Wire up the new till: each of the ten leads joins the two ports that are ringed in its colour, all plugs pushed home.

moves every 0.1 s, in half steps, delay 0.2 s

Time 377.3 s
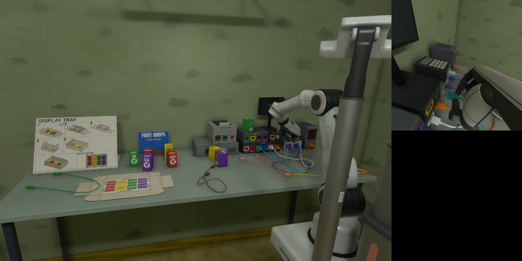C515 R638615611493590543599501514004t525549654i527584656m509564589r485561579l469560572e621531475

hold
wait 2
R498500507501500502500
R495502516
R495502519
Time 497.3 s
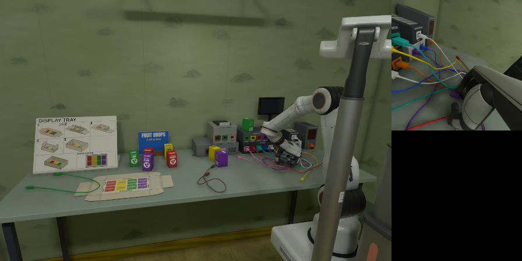C515 R632639573506597525600495498014t524541655i525589657m509562603r486557590l469556580e618528466

Rt500503500i500494500
Rt500503500
Rt500503500i500495500
Rt500503500i501494500
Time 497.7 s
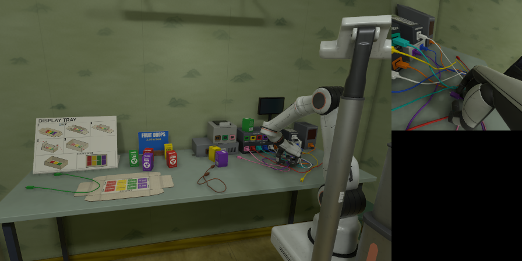C515 R632639573506597525600495498008t524545655i525587657m509562605r486557594l470556584e618528466

Rt500503500i501494500
Rt500504500i501494500
Rt500499500i500499499
Rt501508496i501491494m500500498r500500498l500500498
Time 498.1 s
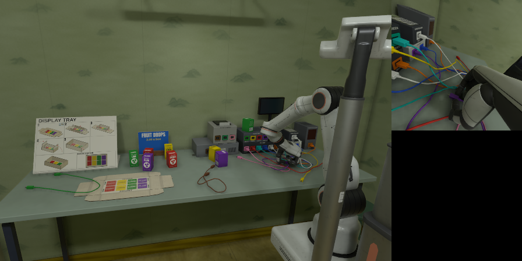C515 R632639573506597525600495498002t524548655i526581657m509562605r486557594l470556585e618528466

Rt503518490i504482488m500499495r500500496l501500496
Rt504525486i505476484r500500496
Ri505477486m500500495r500500496l501501496
Rt503524488i505476485m500500495r500500496l501501496
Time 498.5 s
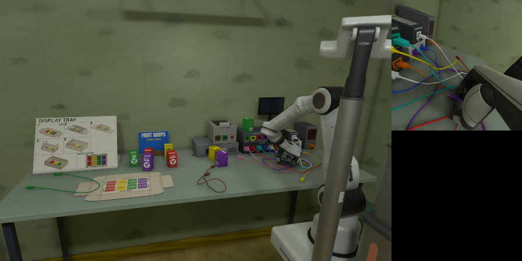C515 R632639573506597525600495498000t524550653i526579656m509561603r486557592l470556583e618528466

Rr500500496
Rt504524488m500500496r500501496l500501497
Rm500500496r500501496l500501497
hold
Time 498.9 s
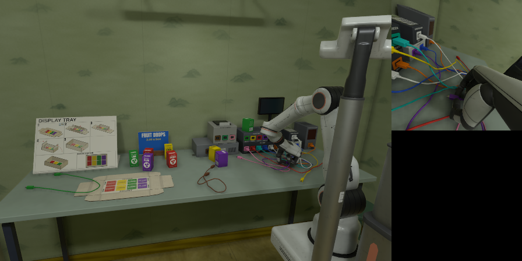C515 R632639573506597525600495498000t524551653i527578657m509561597r486557587l470557578e618528466

Rm500501496r500501496l500501497
hold
Rt503518491i503481488
Rt501506498i501493497m500499501r500500501l500500501
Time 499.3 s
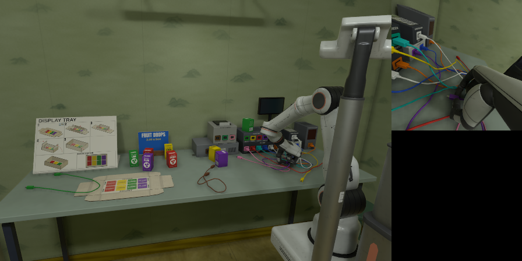C515 R632639573506597525600495498000t523551653i527578657m509561592r486558583l470558574e618528466

Rt500499500i499500500m500499502r500499502l500499502
Rt500499500i499501500
Rt500498500i499502500r500500501
Rt500498499i500502499l501500500
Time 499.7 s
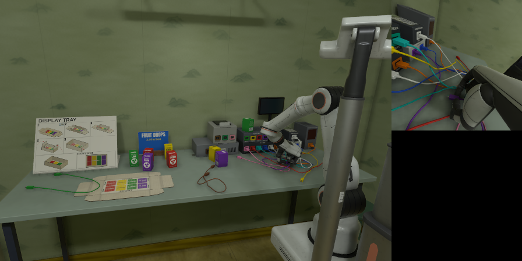C515 R632639573506597525600495498000t523550654i527579657m509561592r486558582l469558574e618528466

Rt500496499i499504499
Ri500503499
Rt501499501i500504500m500500504r500499503l500499502
Rt501502501i500503500m500500508
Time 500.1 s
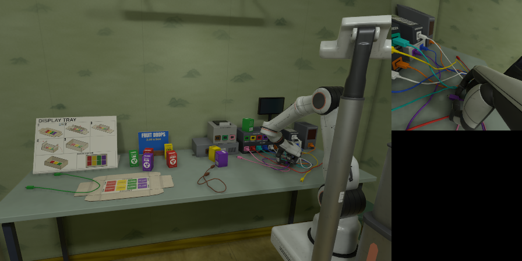C515 R632639573506597525600495498003t523547653i526582657m509561592r486558583l469558575e618528466

Rm500500509l501497504
Ri499501500m500501508r499500503l501497504
R502498499500498500500l501498504
R502498496503490500500m500501503r500500503
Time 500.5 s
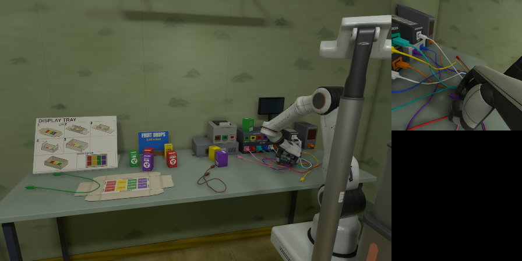C515 R632639573506597525600495498005t524547654i526586656m509561600r487557586l469556577e618528466

R504498495507482500500r500500503l501500502
R502496493r500500503l501500502
R501496494502496499500r500500503
R500496497r500500503l500501502
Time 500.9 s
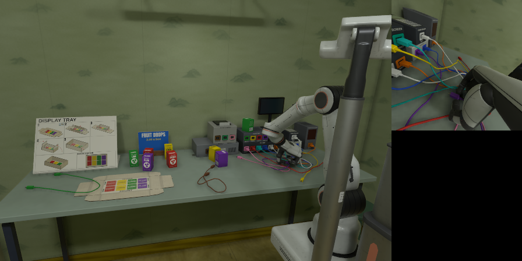C515 R632639573504596528600495504005t524547654i525587657m509562605r486557590l470554581e619527463

hold
hold
R500498497496506501500t500502500i500497500l500501501
R502498496494510502500t500504500i500495500
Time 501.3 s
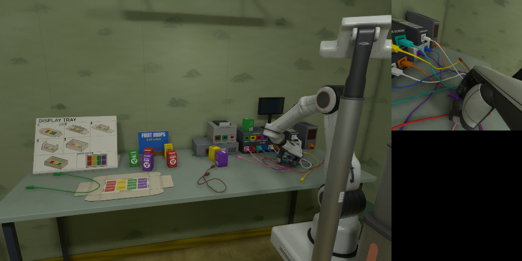C515 R632639572504596528600494506006t524547654i525587657m509562605r486557593l470554584e619526461

R502498499496508501500
Rt500503501i500495500
Rt500498501i500499500
Rt501506497i501492496m500500499r500501498l500500498
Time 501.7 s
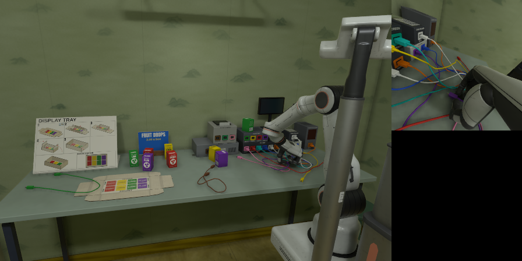C515 R632639571505597526600495502001t524550654i525584657m509562605r486557594l470555585e619527463

Rt502515492i503485491m500500495r500500496l501500496
Rt503522488i504479487r500500496
Rm500500495r500500496l501501496
Rt503523488i504478487m500500496r500500496l501501496
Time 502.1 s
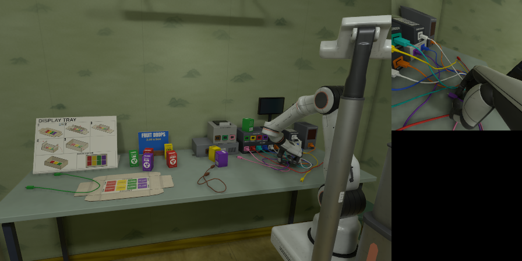C515 R632639572505597525600495501000t524552654i526580656m509562603r486557592l470556583e619527464

Rm500500496r500500496
Rt504523488i502477486m500500496r500501496l500501497
Rm500500496r500501496l500501497
R502494499t505524487i504476485m500500496r499501496l500501497
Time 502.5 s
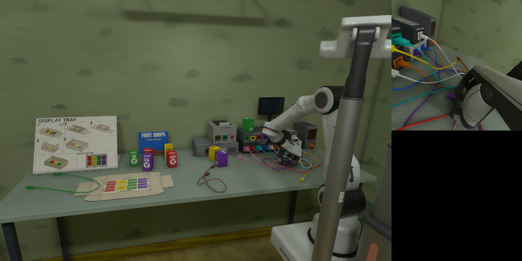C515 R632639572505597525600495501000t524553653i528580656m509562598r486557587l470557578e619527464

R500474500503500500500m500500496r499501496l500501497
R498450504504500502500m500501497
R491424514511498504500m500501497r500502498l500501498
R487412525516496505500
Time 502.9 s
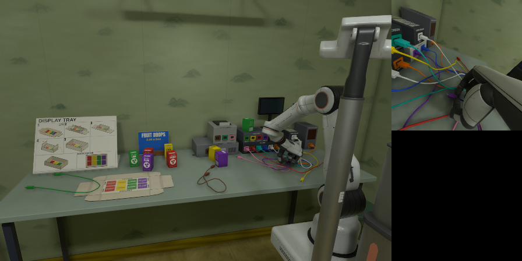C515 R632637572505596526600495501000t524553654i527580657m509562592r486558582l470558574e619526463

R481406535519496505500
R477412543519494505500m500501500r499502499
R469432559514492505500
R460454573506492501500
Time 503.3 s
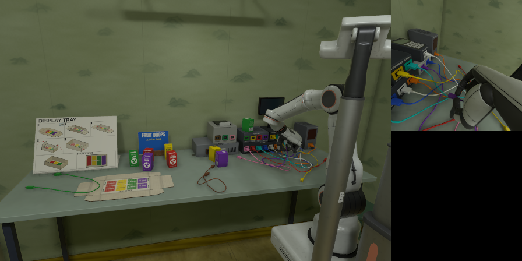C515 R629619578501593536600498503000t524553654i527580657m509563589r486559580l469559572e621524455

R457486578504490492500
R460508573507490482500
R468520557507494480500
R477522543507496480500
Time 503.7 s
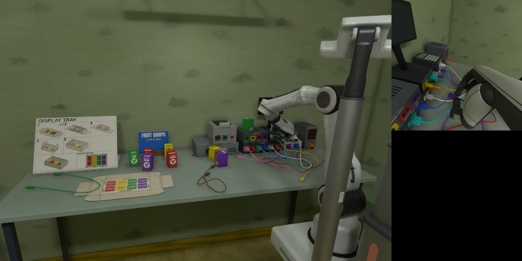C515 R622608591498591541600498508000t524553654i527580657m509564589r485561579l469559572e618527463

R487524530506496485500
R493522520504498492500
R495512514
R499504508502500499500
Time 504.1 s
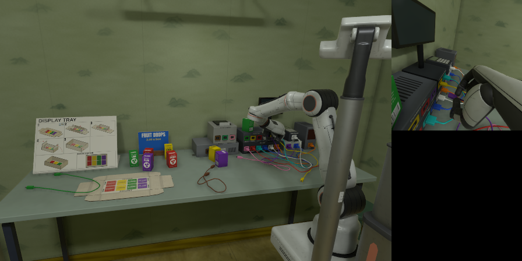C515 R616612603509589544598483512000t524553654i527580657m509564589r485561579l469559572e612531474

R501498504
hold
hold
hold
